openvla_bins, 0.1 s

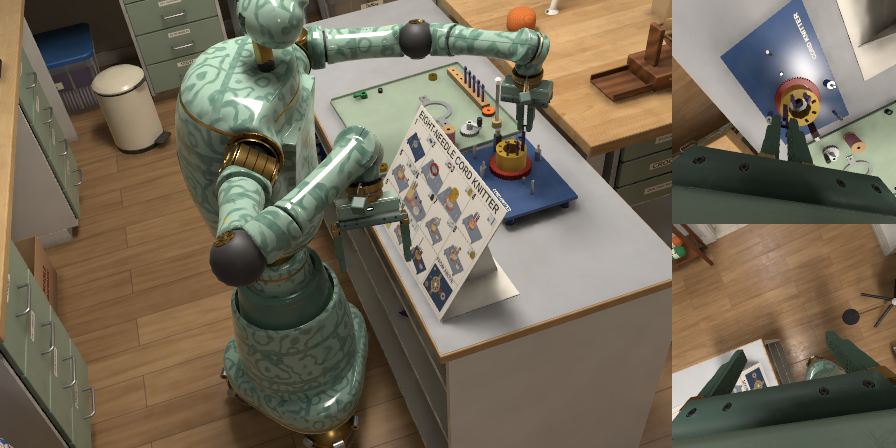R 72 66 1332, 16 94 31, -98 17 -3, 110. L 457 -239 1744, 13 73 67, -88 -22 42, 11. Base. Camera 1241, -12 -73 -68

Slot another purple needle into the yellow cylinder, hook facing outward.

128 128 128 128 128 128 255 128 129 129 128 128 128 14 128 128 128
